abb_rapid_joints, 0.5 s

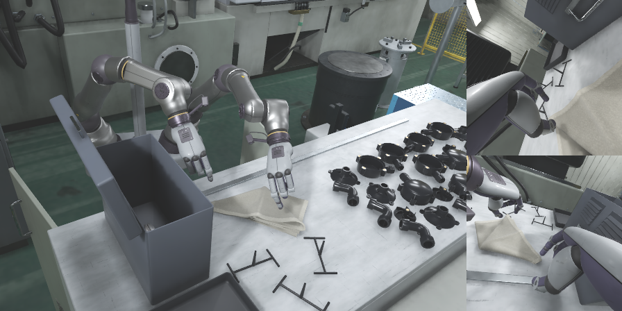R joints -43 46 63 -36 49 62, 595 139 98, 0 30 -95, 100 -1 0, 25, tips 17 18 137, 25 84 138, 5 36 99, -11 31 88. L joints -3 38 55 -16 32 -33, 743 328 86, 39 24 -89, -84 48 -24, 19, tips 17 -22 137, 25 -80 138, 6 -36 98, -11 -31 88. Camera 1432 -78 764, -77 28 -57, 29 95 8
T_ROB_R: MoveAbsJ [-43.5,45.9,63.5,-35.7,49.4,61.9], vmax, fine, tool0;
T_ROB_R: g_MoveTo 25.2;
T_ROB_R: Set_thumb [16.8,18.3,136.8];
T_ROB_R: Set_index [25.4,84.0,138.3];
T_ROB_R: Set_middle [5.5,36.1,98.7];
T_ROB_R: Set_ring [-10.9,30.6,88.2];
T_ROB_L: MoveAbsJ [-3.0,38.2,55.1,-15.7,32.4,-33.3], vmax, fine, tool0;
T_ROB_L: g_MoveTo 19.3;
T_ROB_L: Set_thumb [16.6,-22.2,136.7];
T_ROB_L: Set_index [25.0,-79.7,137.9];
T_ROB_L: Set_middle [5.5,-36.2,98.2];
T_ROB_L: Set_ring [-10.9,-30.6,88.3];

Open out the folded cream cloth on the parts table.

T_ROB_R: MoveAbsJ [-40.1,57.0,47.5,-30.1,48.1,59.2], vmax, fine, tool0;
T_ROB_R: g_MoveTo 25.1;
T_ROB_R: Set_thumb [16.7,18.6,136.6];
T_ROB_R: Set_index [25.7,84.2,138.7];
T_ROB_R: Set_middle [5.5,36.2,98.9];
T_ROB_R: Set_ring [-10.9,30.7,88.4];
T_ROB_L: MoveAbsJ [-0.5,43.1,46.2,-7.4,34.2,-65.1], vmax, fine, tool0;
T_ROB_L: g_MoveTo 19.8;
T_ROB_L: Set_thumb [17.0,-22.1,136.4];
T_ROB_L: Set_index [25.1,-79.6,137.9];
T_ROB_L: Set_middle [5.5,-36.2,97.6];
T_ROB_L: Set_ring [-11.0,-30.8,87.8];
